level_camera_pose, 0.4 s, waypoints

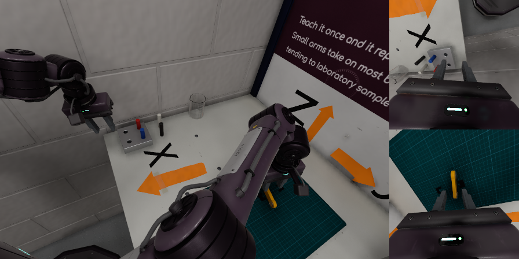R 289 521 280, 17 99 0, -97 17 -19, 38. L -243 444 411, 12 98 14, -97 15 -18, 38. Camera 1378, 6 72 69, 100 -9 0
R572630320517599500403517481038 L439611353512598514403515482038

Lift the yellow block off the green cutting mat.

R574643320
